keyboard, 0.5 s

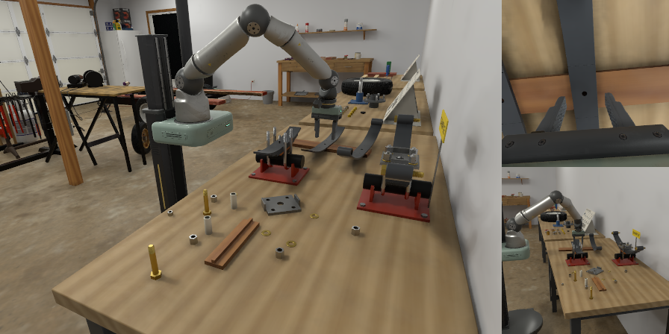R 295 360 1232, -1 100 0, -84 -1 55, 59. Base. Camera 1216, -1 37 93, 100 3 0

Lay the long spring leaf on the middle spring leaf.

> d1 f23 s1 l1
